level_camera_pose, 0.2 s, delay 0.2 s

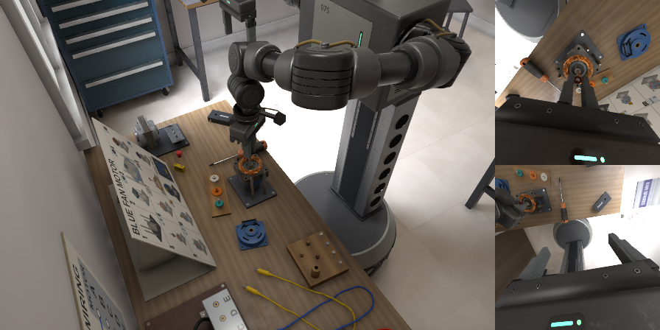R -47 519 949, 0 100 0, -53 0 85, 110. L -30 738 731, 0 100 0, -49 0 -87, 15. Base. Camera 895, -4 74 68, 100 5 0
R488630487500600500447500585110 L492684433500600500451500413015 B500500500

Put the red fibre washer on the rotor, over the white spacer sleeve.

L492687433500600500451500413012
